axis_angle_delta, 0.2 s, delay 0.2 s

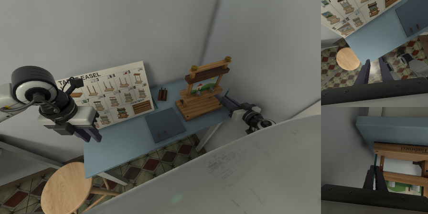R 423 -559 818, 93 -16 -33, 17 99 0, 7. L 401 129 927, 0 0 -100, -38 -92 0, 30. Base. Head -23 53. Camera 139 -29 1352, 56 -24 -80, -39 -92 0

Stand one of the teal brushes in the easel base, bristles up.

right position: 0.1 0.1 -1.4; rotation: 0.02 1.00 0.04 1.1; gripper: 0.0
base: 0.0 0.0 0.0
